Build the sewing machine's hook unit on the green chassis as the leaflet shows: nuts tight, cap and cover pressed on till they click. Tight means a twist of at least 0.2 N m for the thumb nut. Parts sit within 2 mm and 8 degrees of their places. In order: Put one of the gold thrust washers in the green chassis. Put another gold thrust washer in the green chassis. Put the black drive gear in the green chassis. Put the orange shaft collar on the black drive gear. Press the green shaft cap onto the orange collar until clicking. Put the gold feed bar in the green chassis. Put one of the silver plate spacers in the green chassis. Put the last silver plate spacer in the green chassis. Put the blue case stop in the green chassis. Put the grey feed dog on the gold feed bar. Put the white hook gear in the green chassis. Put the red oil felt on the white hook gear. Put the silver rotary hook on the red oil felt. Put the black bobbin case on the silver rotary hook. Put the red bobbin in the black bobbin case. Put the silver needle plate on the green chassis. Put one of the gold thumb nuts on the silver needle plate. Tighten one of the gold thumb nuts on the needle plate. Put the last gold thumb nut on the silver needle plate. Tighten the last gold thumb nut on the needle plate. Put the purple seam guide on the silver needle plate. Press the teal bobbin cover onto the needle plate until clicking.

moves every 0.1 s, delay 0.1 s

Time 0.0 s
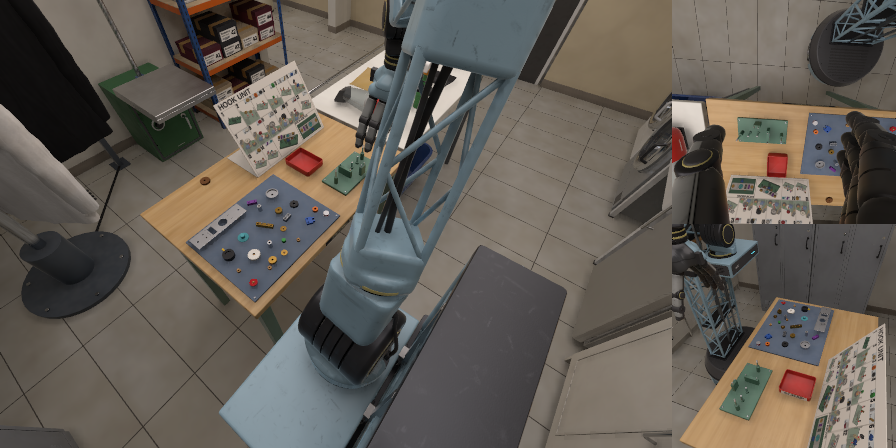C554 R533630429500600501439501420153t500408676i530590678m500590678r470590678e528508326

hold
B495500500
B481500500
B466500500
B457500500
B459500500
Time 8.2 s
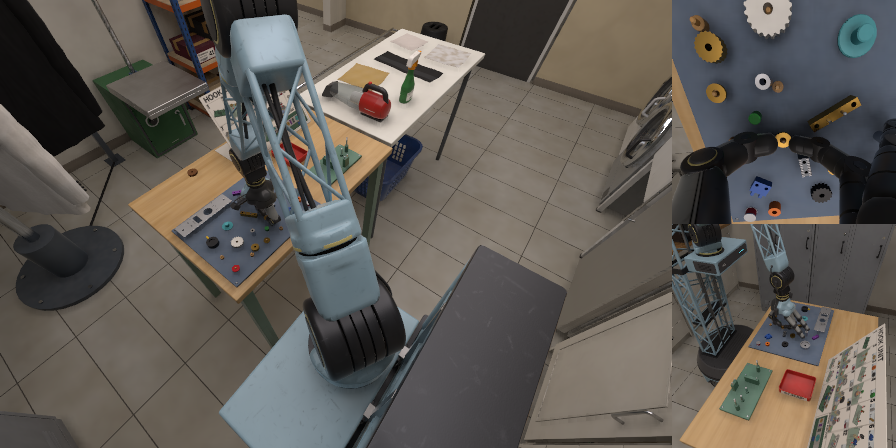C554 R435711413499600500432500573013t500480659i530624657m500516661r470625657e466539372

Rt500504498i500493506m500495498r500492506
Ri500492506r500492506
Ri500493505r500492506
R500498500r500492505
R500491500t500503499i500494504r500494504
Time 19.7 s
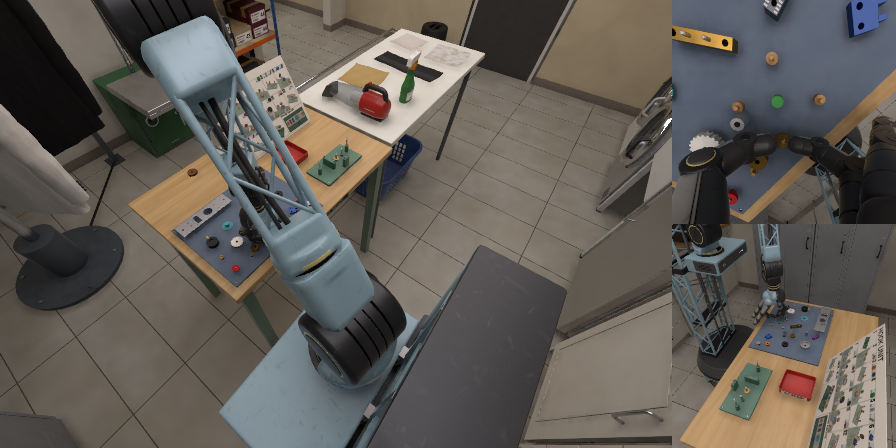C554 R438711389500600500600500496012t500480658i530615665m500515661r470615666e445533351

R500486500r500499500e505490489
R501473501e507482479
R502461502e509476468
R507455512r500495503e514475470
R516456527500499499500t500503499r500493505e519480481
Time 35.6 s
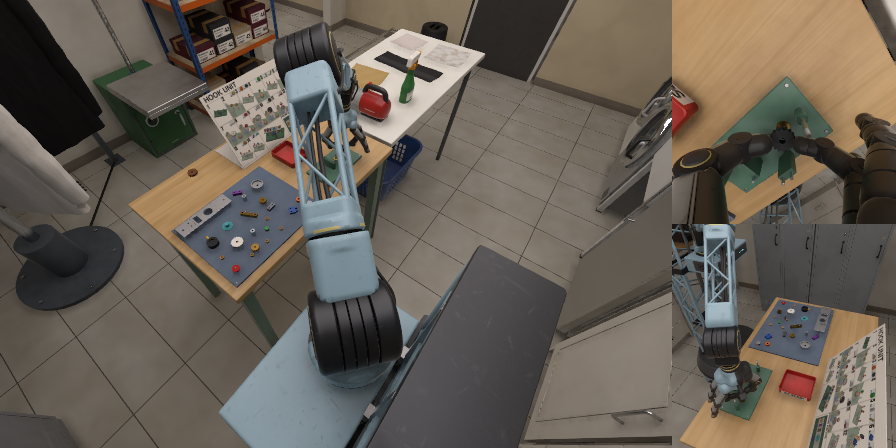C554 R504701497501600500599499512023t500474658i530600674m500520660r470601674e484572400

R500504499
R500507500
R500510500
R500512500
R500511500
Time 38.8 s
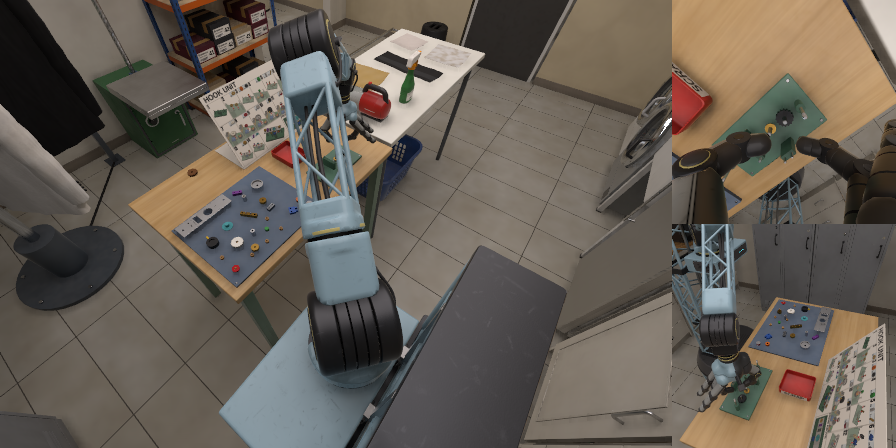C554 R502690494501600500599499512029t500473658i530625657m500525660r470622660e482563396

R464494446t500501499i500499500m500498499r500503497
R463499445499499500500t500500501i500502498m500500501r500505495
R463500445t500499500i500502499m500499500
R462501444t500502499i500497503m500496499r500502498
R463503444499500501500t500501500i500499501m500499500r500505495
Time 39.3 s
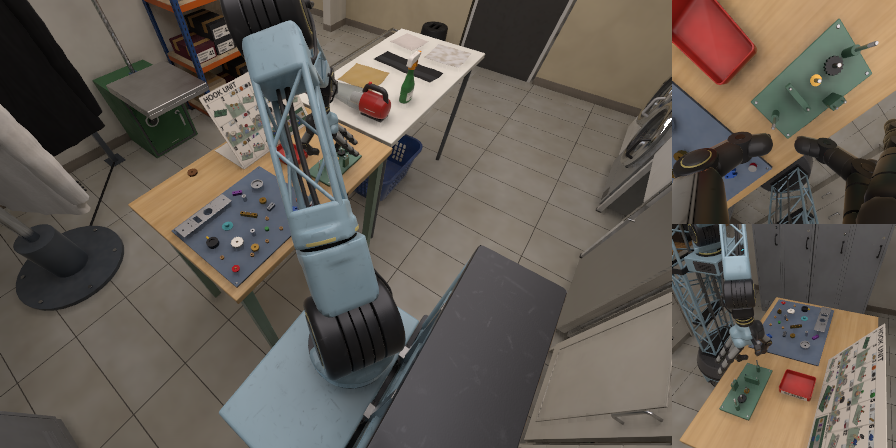C554 R483686467501600501599499513026t500474658i530625656m500523660r470620662e471543378

R464509446m500501500r500505496
R466517449500499500500i500502498m500502501
R472526458
R480532470r500504496
R490531484
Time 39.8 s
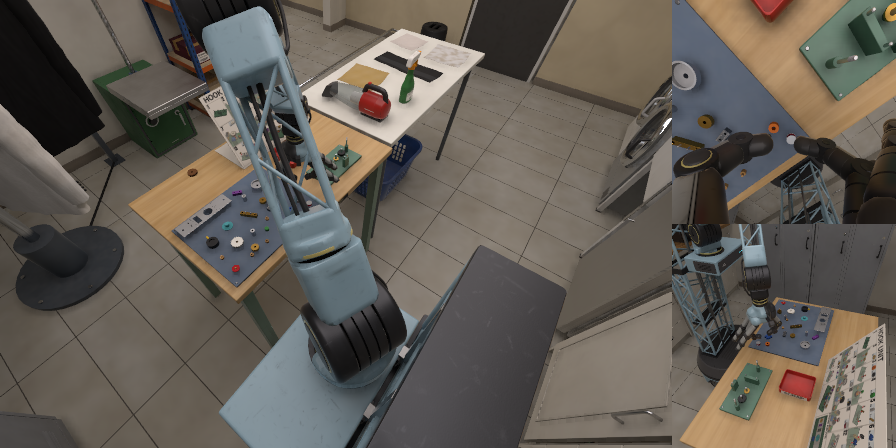C554 R465693440500600502599499513025t500475658i530624657m500522660r470622659e462535366

R495525493499500501500
R499514497r500504496
R500505499r500503497
R500501500
hold
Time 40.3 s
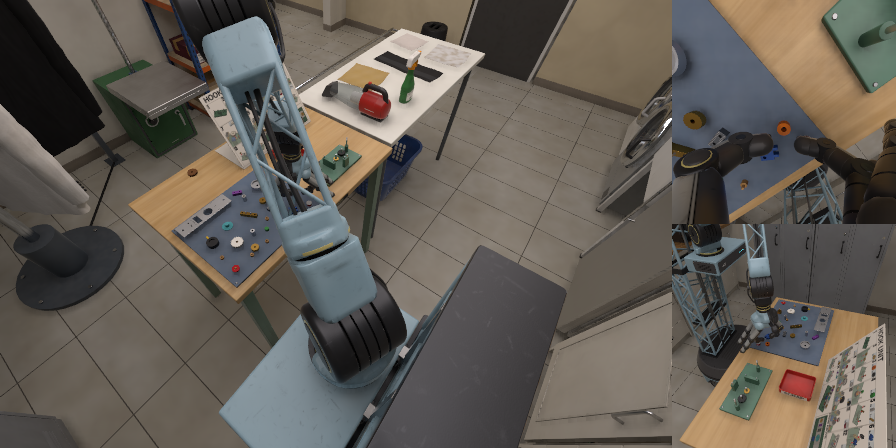C554 R462704435500600501599500514025t500475658i530625657m500522660r470621660e459540369

hold
Rr500503497
R500500500
R500505501
R501511501r500503497
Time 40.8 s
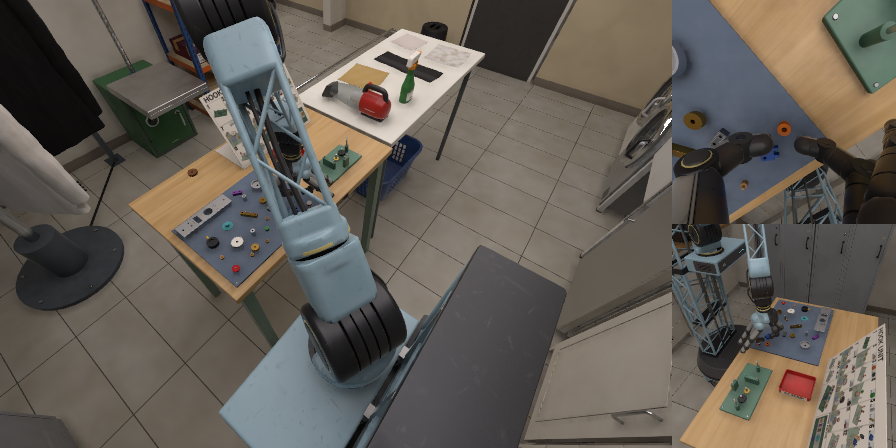C554 R462705435500600501599500514025t500475658i530625657m500522660r470619662e459540370

R501514501
R501513500r500503497
R500510499r500503497
R500507500r500503497
R500504500
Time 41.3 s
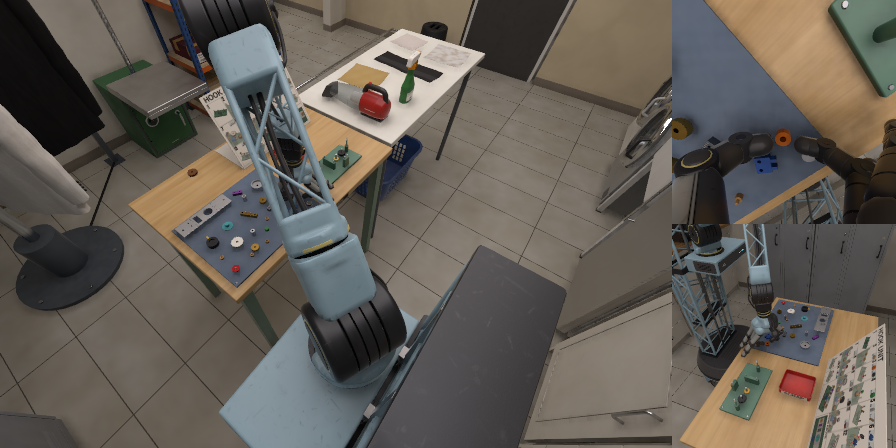C554 R462711436500600500599500513025t500475658i530625657m500522660r470617664e459544373

Rr500505496
hold
Rt500502500m500498500r500509492
Rt500505500m500495500
Rt500505500m500495500r500504496
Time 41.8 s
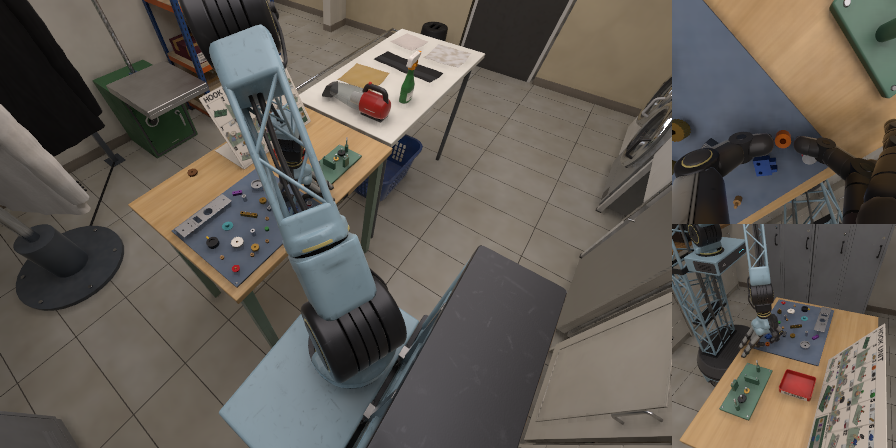C554 R462712436500600501599500513023t500476658i530625657m500522660r470621660e459545374

Rt500504500m500495500
Rt500503500m500495500
Rt500503500m500495500
Rt500504500m500495500
Rt500500499i500499501m500498499r500504497
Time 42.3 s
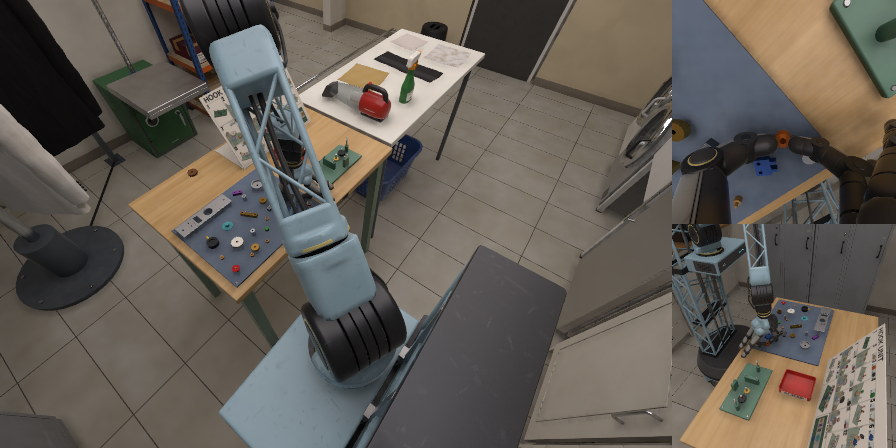C554 R462712436500600501599500514012t500480659i530625657m500515661r470620661e459544374

Rt500501498i500494505m500496497r500500499
Ri500493506r500497502
Rt500504498i500492506m500495498r500493506
Ri500492506r500492506
Ri500492506r500492506
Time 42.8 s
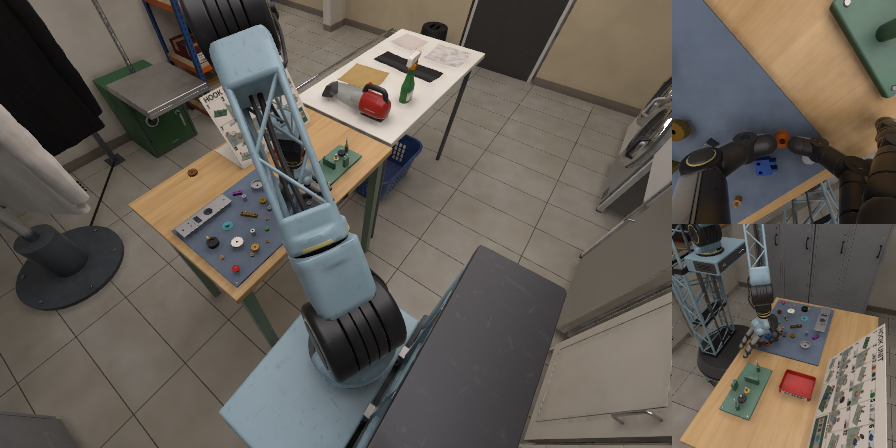C554 R462712436500600501599500514012t500480658i530617663m500514660r470617663e459544374

R500499500i500493505r500496503
R500492500i500493505r500496503
R500483500
R500471501i500496502r500499501e504482484
R502462503500501500500e505479480
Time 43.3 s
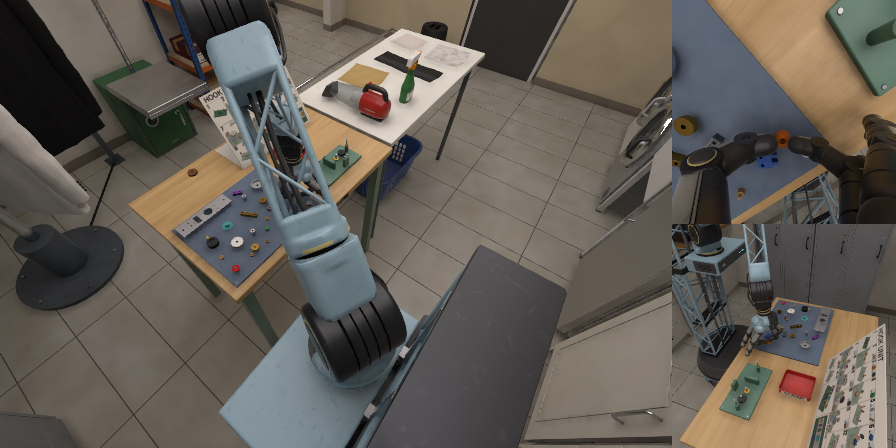C554 R462707436499600501599500514012t500480658i530607670m500515661r470609669e459542372

R509457513500503500500r500502499e507480482
R516457525499505500500r500503498e509487489
R525467538499507499500e511498503
R531478547500508499500
R534489552500509500500
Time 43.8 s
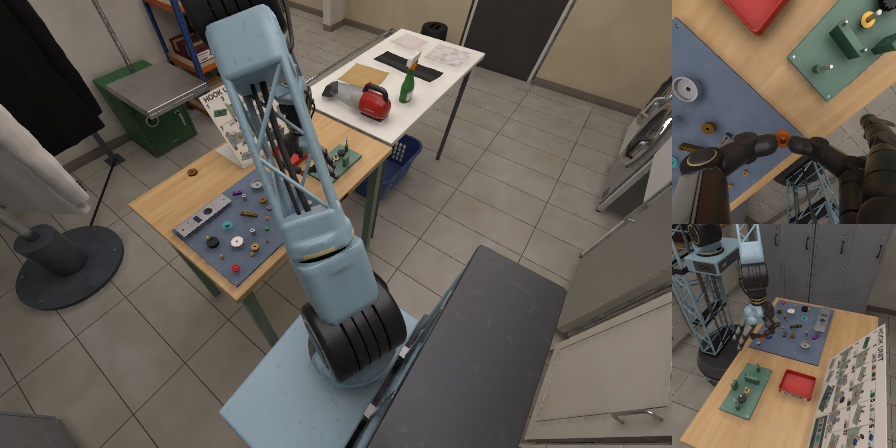C554 R470686448500600501600500505012t500480658i530605671m500515661r470613667e464534366

R535495553500510501500
R536499553500510500500
R535500552500509500500
R535501552500509500500
R536501552501509500500
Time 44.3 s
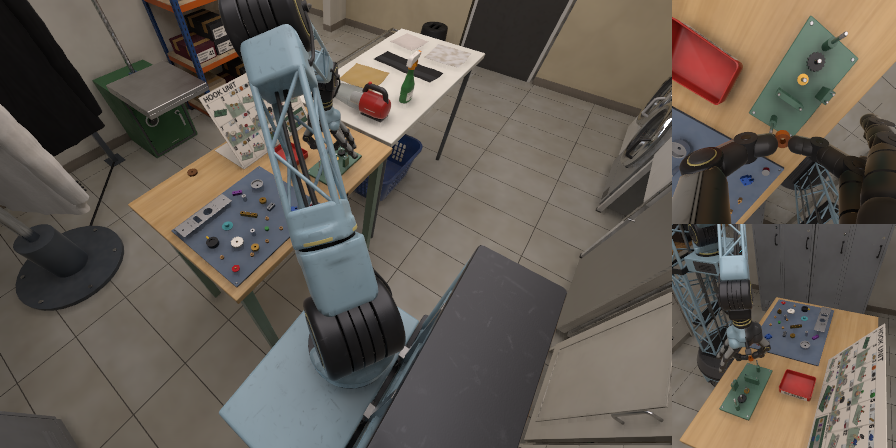C554 R489684476500600500599500488012t500480658i530605671m500515661r470613667e471547381

R534505551501507500500
R530512545501505500500
R520524529501503500500
R508532512
R500529502502501500500
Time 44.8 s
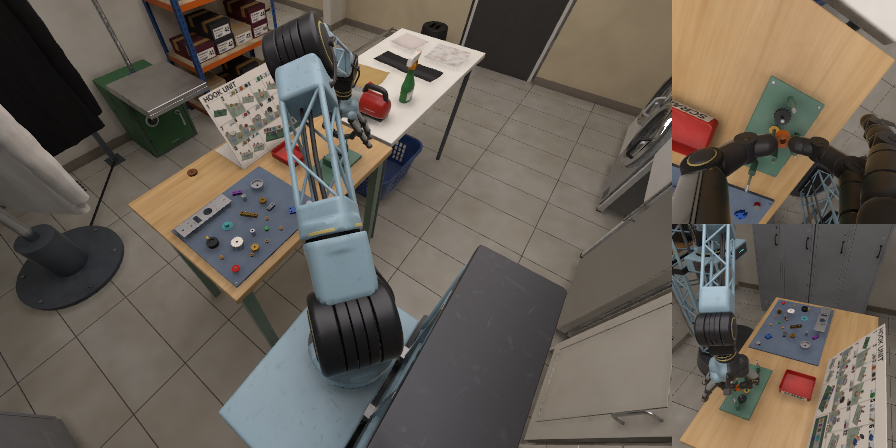C554 R504691497500600499597500478012t500480658i530605671m500515661r470613667e480567397

R499521499
R500511499
hold
R499501499
hold
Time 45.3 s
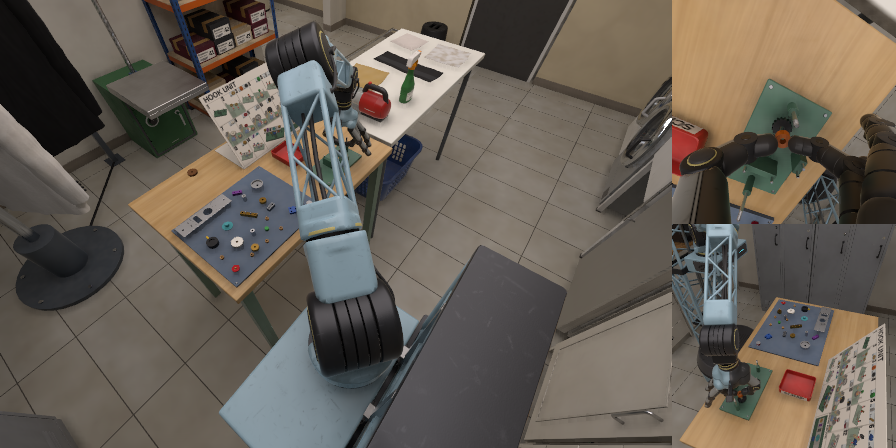C554 R504699497500600500597500477012t500480658i530605671m500515661r470613667e481572400

hold
R500499500
hold
hold
R500502500500500498500
R500503500500500496500
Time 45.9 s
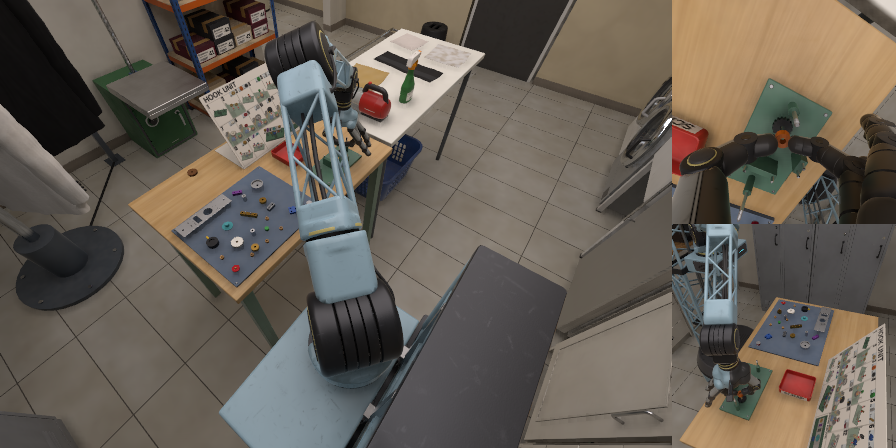C554 R504699497500600501597500477012t500480658i530605671m500515661r470613667e480572400

R499503500500500496500
R499502500
R500502500
R500503500
R500503500
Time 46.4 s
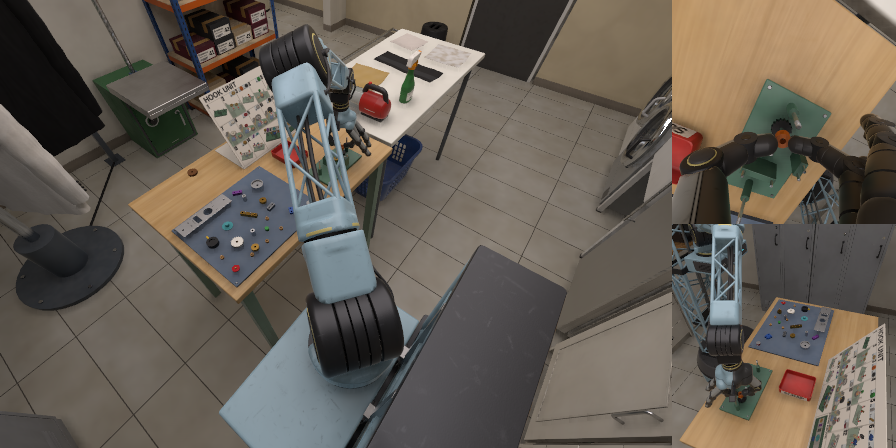C554 R504700497504600501597496477012t500480658i530605671m500515661r470613667e477573400

R500503500
R500504500
R500506500
R500507500
R500507500t500503499m500494497
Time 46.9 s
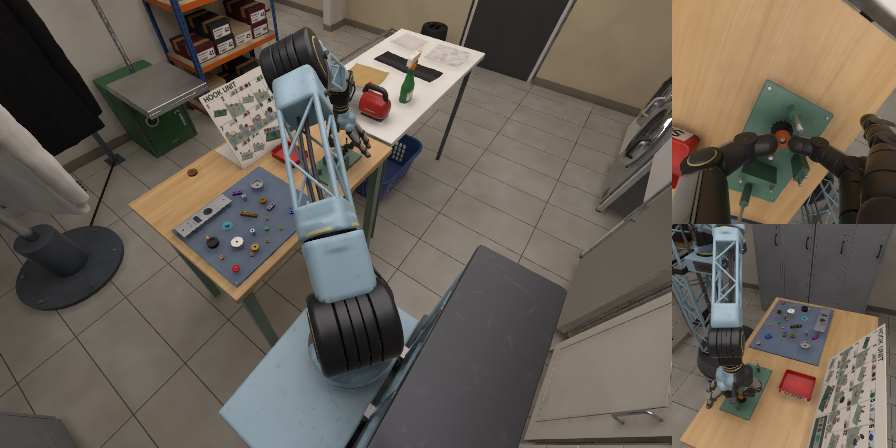C554 R504703498504600501597496477012t500480658i530605671m500515661r470613667e478575401

R500505499
R500503500
hold
R500500500
hold
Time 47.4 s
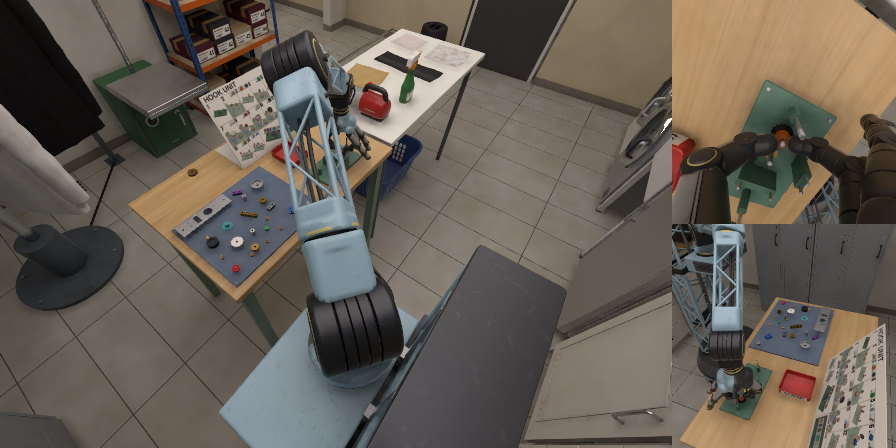C554 R504705498504600500597496477011t500480659i530605671m500515661r470613667e478576401

hold
Rt500501499m500497498
Rt500500499m500499500
Rt500499500m500501500
Rt500499500
Rt500498500m500502500
Rt500496500i500508495m500505500r500505496
Rt500498500i500513492r500507494
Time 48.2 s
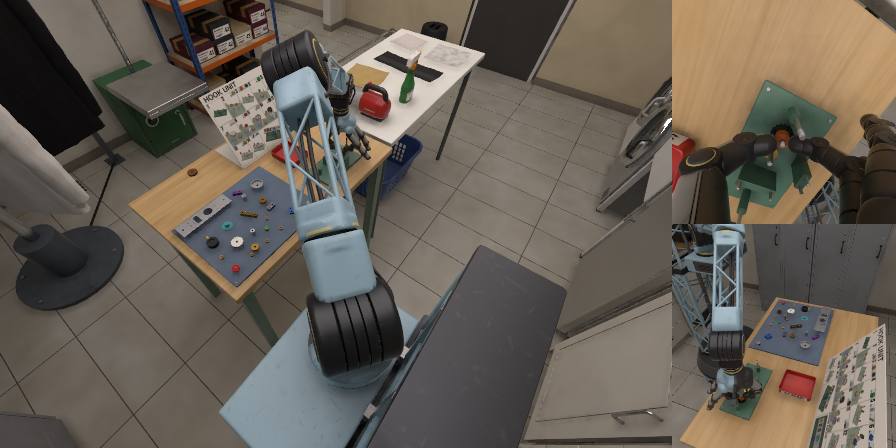C554 R504705498504600501597496477013t500479658i530605671m500515661r470613667e478576401

Ri500513491r500509493
Ri500511492r500509492
Rt500501500i500507494r500509492
Ri500505496r500505496
Rr500505496
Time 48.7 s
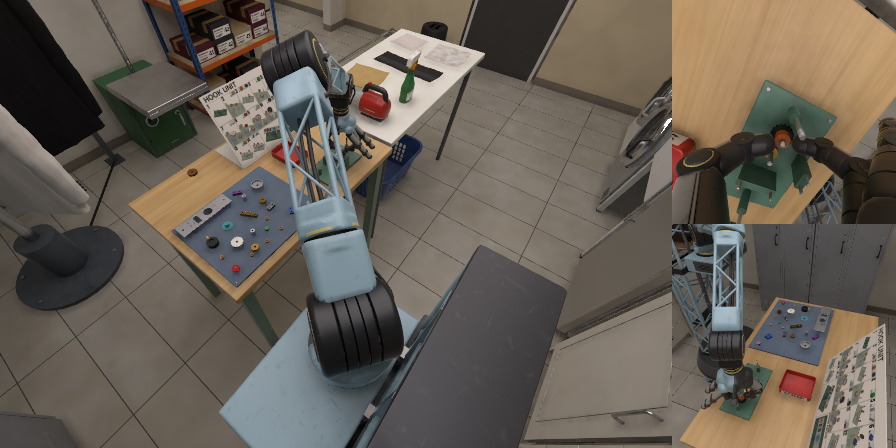C554 R504705498504600501597496477020t500477658i530622660m500520661r470620661e478576401

Ri500501499
hold
Ri500501499
R500494500i500503497r500502498
R500484500
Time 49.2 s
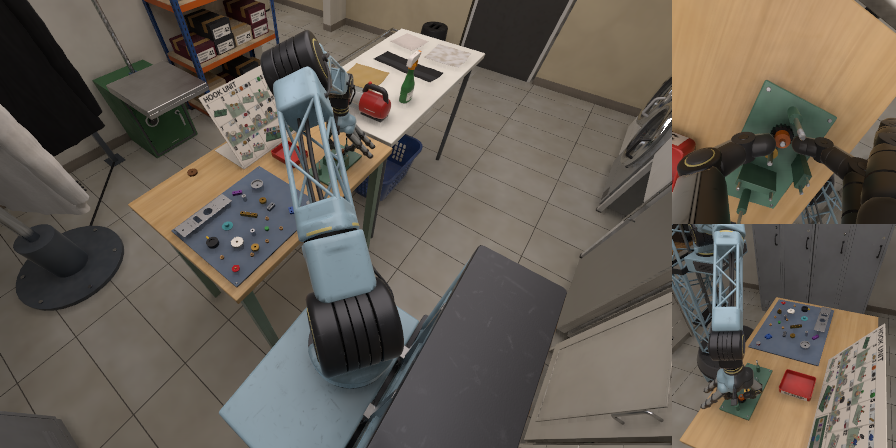C554 R504705498504600501597496477019t500478658i530622659m500520661r470623658e478576401

R500471499
R500460498
R492460488
R477472468
R465485453
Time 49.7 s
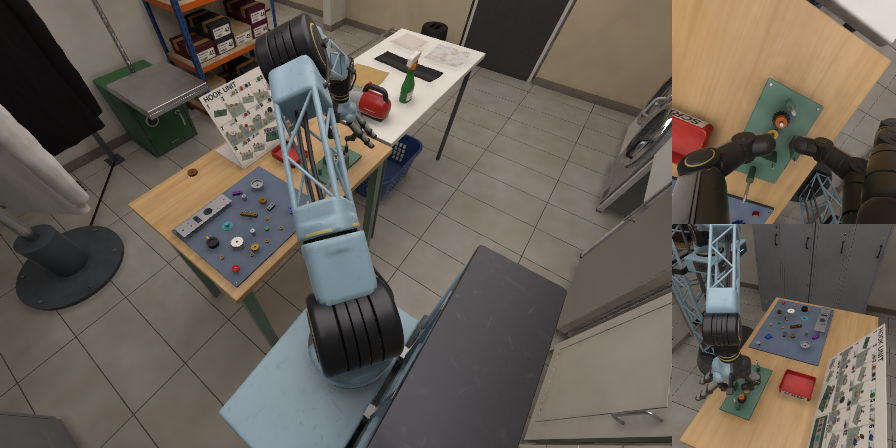C554 R503690496504600501597496477019t500478658i530622659m500520661r470623659e476566396

R462494447499501501500
R464499446
R464500446499501500500
R462499446499501500500
R462499446499501501500
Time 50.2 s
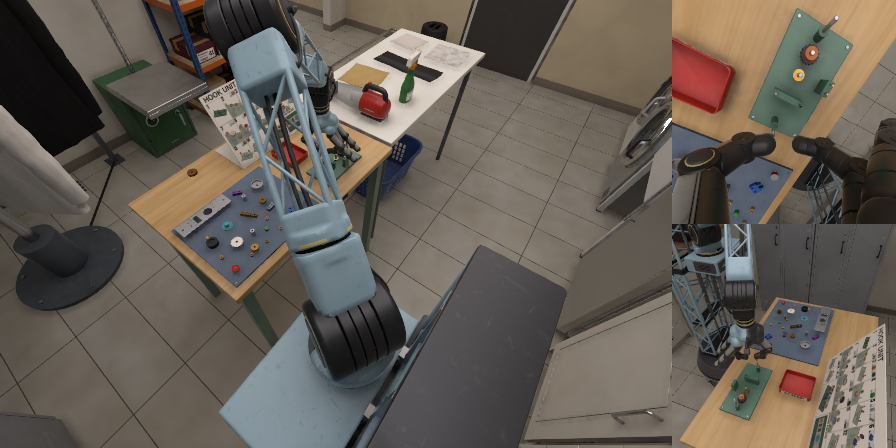C554 R484686469503600501597497476019t500478658i530622659m500520661r470623659e464546378

R463500447499501501500
R463500447
R463500447499501500500
R463500447499502501500
R464501447
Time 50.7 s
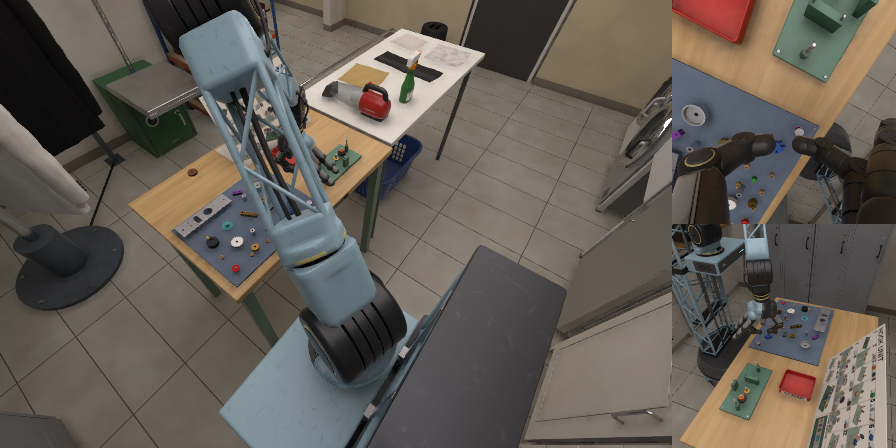C554 R464686440502600501596499474019t500478658i530622659m500520661r470623659e455534360

R464502446
R463507447500501500500e489488471
R464513449500501501500e488493477
R470522456499501501500e486501488
R477530467
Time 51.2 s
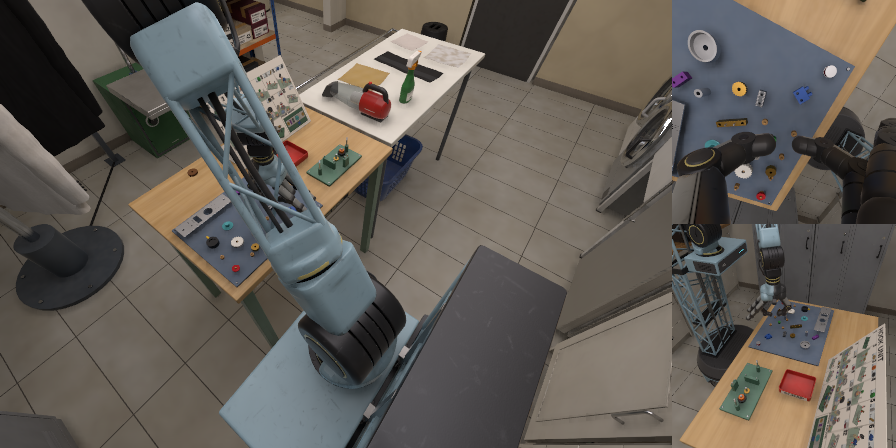C554 R444689412500600501596500471019t500478658i530622659m500520661r470623659e448527343

R486532480
R494527490
R498518496
R500509499
hold
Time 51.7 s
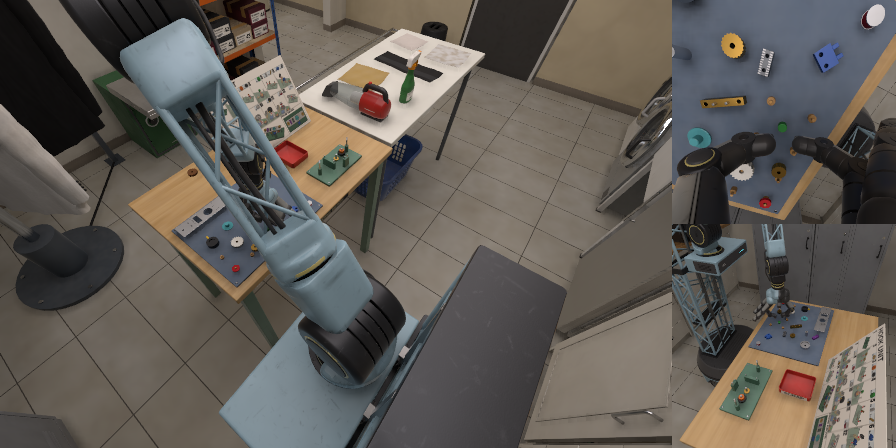C554 R437703402500600500596500471019t500478658i530622659m500520661r470623659e442533347

hold
hold
hold
R499506500
R499513500
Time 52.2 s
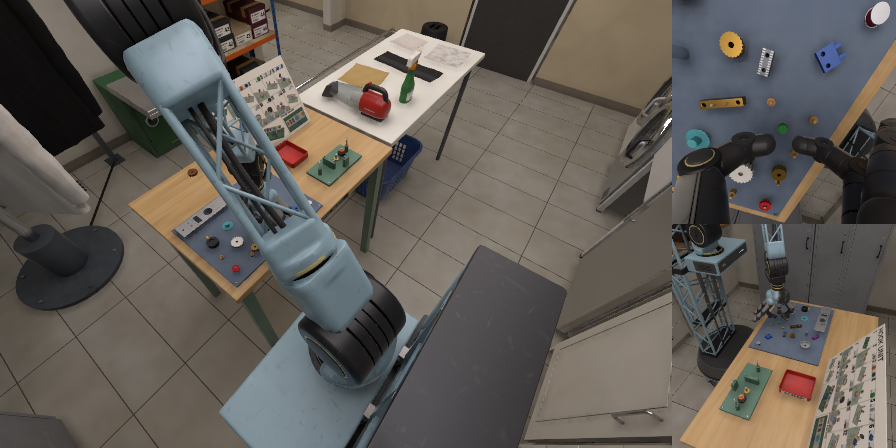C554 R437704402500600500596500471019t500478658i530622659m500520661r470623659e442533347

R499516500
R499514500
R500510500
R500508500
hold
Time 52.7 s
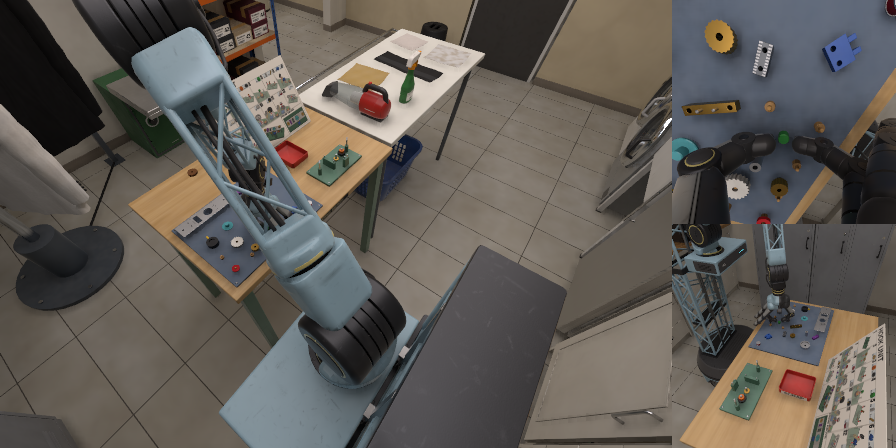C554 R436711402500600500596500471019t500478658i530622659m500520661r470623659e440537352

R500501500
hold
Rt500504500i500502498m500496500r500502498
Rt500505500m500494500
Rt500505500
